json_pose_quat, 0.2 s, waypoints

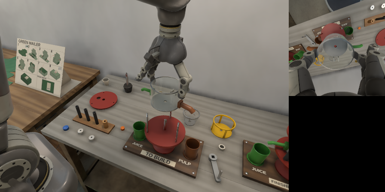R 522 -140 318, 0 2 -100, 9 100 2, 103, tips 0 -68 175, 30 103 173, 0 58 178, -30 95 176. Base. Camera 98 -404 658, 60 51 -61, 63 -77 -3
{"arm": {"position": [0.522, -0.140, 0.318], "rotation": [0.001, 0.045, 0.999, 0.010], "gripper": 0.103, "thumb": [0.000, -0.068, 0.175], "index": [0.030, 0.103, 0.173], "middle": [0.000, 0.058, 0.178], "ring": [-0.030, 0.095, 0.176]}, "base": [0.000, 0.000, 0.000]}

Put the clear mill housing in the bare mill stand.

{"arm": {"position": [0.508, -0.153, 0.314], "rotation": [0.000, -0.059, 0.998, 0.010], "gripper": 0.088, "thumb": [0.000, -0.051, 0.176], "index": [0.030, 0.109, 0.169], "middle": [0.000, 0.033, 0.176]}}
